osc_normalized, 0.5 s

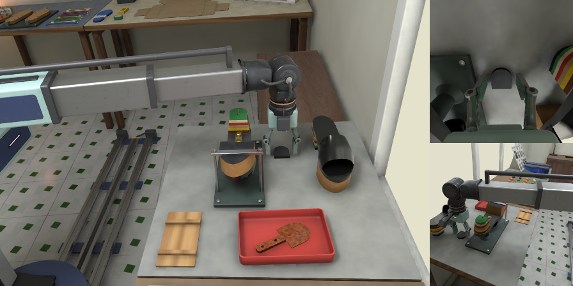R 872 177 776, 0 0 -100, 100 0 0, 58. Camera 801 -654 1386, -11 81 -57, 99 7 -8

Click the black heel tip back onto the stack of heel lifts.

[0.000, 0.000, 0.000, 0.000, 0.000, 0.000, 0.38]
